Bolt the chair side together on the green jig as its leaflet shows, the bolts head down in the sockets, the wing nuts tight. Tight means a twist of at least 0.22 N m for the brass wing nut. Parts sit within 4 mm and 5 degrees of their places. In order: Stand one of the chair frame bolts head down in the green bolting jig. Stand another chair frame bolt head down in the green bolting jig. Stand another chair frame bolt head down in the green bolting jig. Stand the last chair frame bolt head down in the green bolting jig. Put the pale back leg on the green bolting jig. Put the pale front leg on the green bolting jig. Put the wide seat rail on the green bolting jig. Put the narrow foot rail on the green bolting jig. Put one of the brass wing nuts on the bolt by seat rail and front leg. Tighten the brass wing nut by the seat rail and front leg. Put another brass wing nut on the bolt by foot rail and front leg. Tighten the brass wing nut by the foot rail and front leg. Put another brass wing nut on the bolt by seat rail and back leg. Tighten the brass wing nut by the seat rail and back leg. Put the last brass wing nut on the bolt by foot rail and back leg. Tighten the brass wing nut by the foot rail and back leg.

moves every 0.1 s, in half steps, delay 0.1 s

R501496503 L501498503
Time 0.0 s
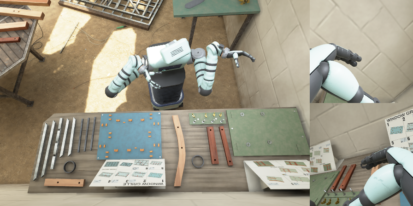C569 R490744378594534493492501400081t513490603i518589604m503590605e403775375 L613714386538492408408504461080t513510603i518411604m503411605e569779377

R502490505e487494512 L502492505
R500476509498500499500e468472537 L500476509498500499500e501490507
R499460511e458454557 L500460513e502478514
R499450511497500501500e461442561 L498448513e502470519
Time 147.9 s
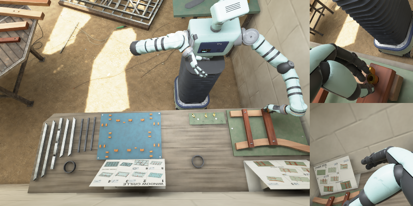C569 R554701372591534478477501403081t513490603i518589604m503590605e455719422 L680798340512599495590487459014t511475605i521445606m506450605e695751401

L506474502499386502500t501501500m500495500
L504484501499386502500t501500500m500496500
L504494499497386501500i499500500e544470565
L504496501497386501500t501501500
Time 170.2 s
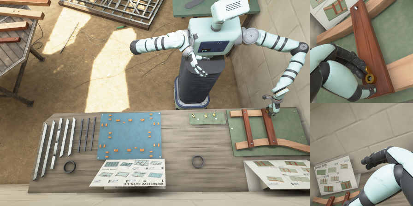C569 R554701373591535478477501403081t513490603i518589604m503590605e455718423 L682801342497599513474486595020t514477605i520444605m505444605e710733421

L499496497499614502500
L497494497497614501500t498499500
L496496499497612501500i499501500
L496496501499614502500
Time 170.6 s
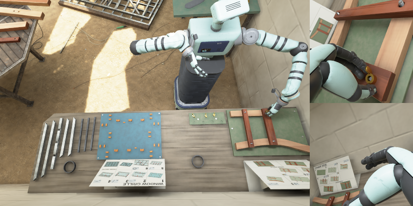C569 R554701372591535478477501403081t513490603i518589604m503590605e455718423 L682801341508599511555486582021t513478605i520444605m505444605e711735423

L495494503499614502500
L495496503499614502500i500502500
L493496502502614501500e451524431
L492496504502614501500
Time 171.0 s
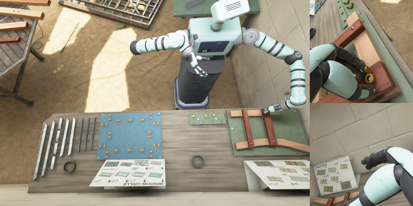C569 R554701372591535478476501403081t513490603i518589604m503590605e455718423 L681801341512599501599488511020t513477605i519444605m505444605e705744413

L494494504500614500500
L496494505501606498500i501501500
L498494506501566498500t499499499
L499494504
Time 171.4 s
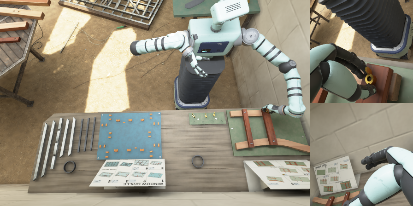C569 R554701372591535478476501403081t513490603i518589604m503590605e455719422 L680801341509599492577488438020t513477605i520444606m505444605e695747400

hold
hold
L499486502501452498500
L500476500501404498500
